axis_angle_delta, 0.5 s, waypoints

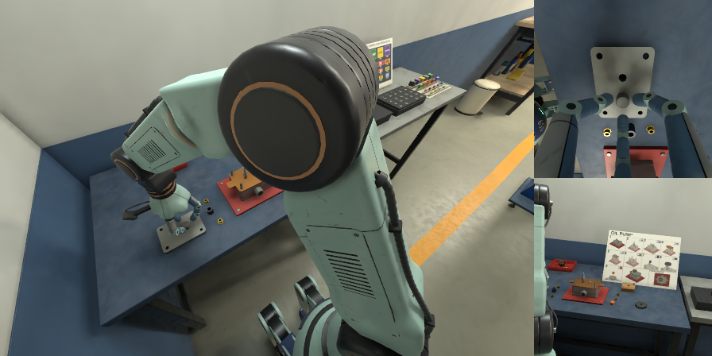R 409 220 43, -1 1 -100, 87 -49 -1, 32, tips 0 -25 147, 21 12 146, -21 12 147. Camera 47 168 554, 55 -36 -76, -55 -84 0

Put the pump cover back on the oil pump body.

position: -0.1 -0.1 -1.5; rotation: 0.31 -0.94 -0.15 0.1; gripper: 3.3; index: 0.0 0.0 0.0; middle: 0.0 0.0 0.0
